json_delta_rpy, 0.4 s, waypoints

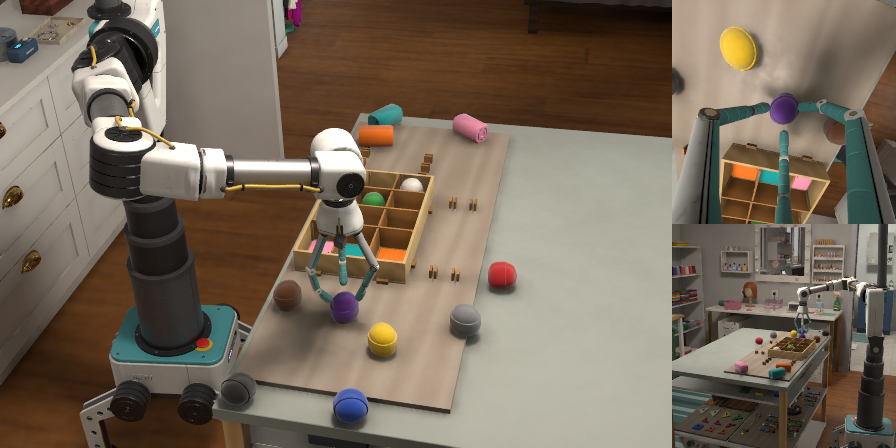R 500 -420 77, 1 0 -100, -91 40 0, 49, tips 0 -31 199, 27 16 199, -27 15 199. Base. Camera 668 -1788 1158, -11 82 -56, 99 10 -4

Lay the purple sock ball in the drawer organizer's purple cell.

{"arm": {"position": {"x": -0.6, "y": 0.8, "z": -17.2}, "rotation": {"roll": 0.2, "pitch": 0.0, "yaw": 0.9}, "thumb": {"thumb_x": 0.0, "thumb_y": -0.1, "thumb_z": 0.0}, "index": {"index_x": -0.2, "index_y": 0.0, "index_z": 0.0}, "middle": {"middle_x": 0.5, "middle_y": -0.7, "middle_z": 0.1}}, "base": {"forward": 0.0, "left": 0.8, "turn_left": 0.0}}
